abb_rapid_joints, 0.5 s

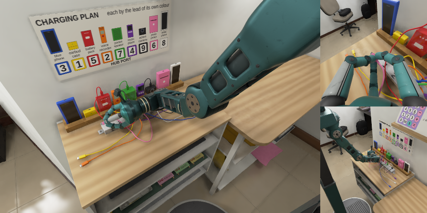R joints 3 20 43 88 -91 20, 512 198 89, 45 74 -49, 51 -67 -54, 2, tips 0 -2 146, 11 6 151, -11 6 151. Torso joints 811. Base. Camera 10 283 592, 61 -42 -67, -55 -83 1
MoveAbsJ [3.3,19.6,43.1,87.7,-91.2,19.7], vmax, fine, tool0;
g_MoveTo 2.2;
Set_thumb [0.0,-2.4,146.2];
Set_index [11.1,6.4,151.1];
Set_middle [-11.2,6.5,151.1];
Set_torso [810.6];
Set_base [0.0,0.0,0.0];

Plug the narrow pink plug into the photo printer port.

MoveAbsJ [3.4,16.0,55.0,84.4,-92.4,25.0], vmax, fine, tool0;
g_MoveTo 8.9;
Set_thumb [0.0,6.6,140.3];
Set_index [-13.8,-8.0,133.3];
Set_middle [14.0,-8.1,132.8];
